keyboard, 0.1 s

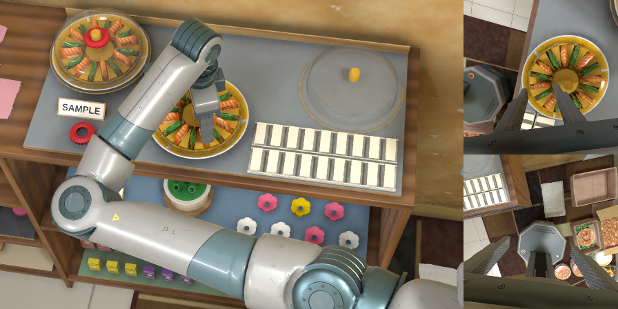R 427 1068 575, 0 100 0, 88 0 -47, 128. L -72 1293 838, 0 100 0, -25 0 97, 54. Base. Camera 2213, -1 86 51, 100 1 0

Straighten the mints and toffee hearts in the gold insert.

L> a1 f5 l1
